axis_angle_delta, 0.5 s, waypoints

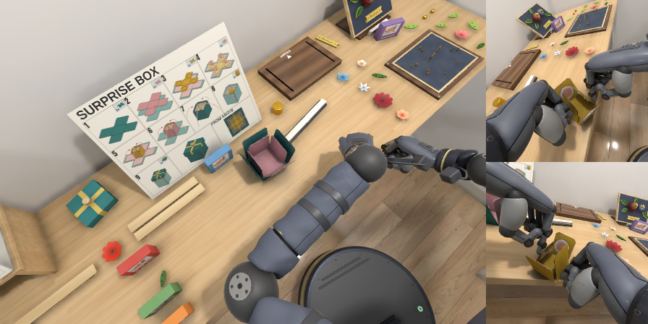R 448 -114 15, 20 40 -89, 98 -13 16, 0, tips 21 44 80, 17 48 124, 6 44 74, -10 40 66, -22 38 60. L 472 -47 45, -16 -18 -97, -79 61 1, 0, tips 21 -45 81, 17 -48 124, 6 -43 75, -10 -40 66, -23 -39 60. Base. Camera 361 328 653, 39 -14 -91, -45 -89 -6

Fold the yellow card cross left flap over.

right position: -0.1 -0.3 -0.2; rotation: -0.83 -0.11 -0.55 0.1; thumb: 0.0 0.0 -0.1; index: 0.0 -0.1 0.0; middle: 0.0 0.0 0.0; ring: 0.0 0.0 0.0; little: 0.0 0.0 0.0
left position: -0.3 -0.5 -0.6; rotation: -0.91 -0.10 0.40 11.8; thumb: 0.0 0.0 0.0; index: 0.0 0.0 0.0; middle: 0.0 0.0 0.0; ring: 0.0 0.0 0.0; little: 0.0 0.1 0.0
base: 0.0 0.0 0.0
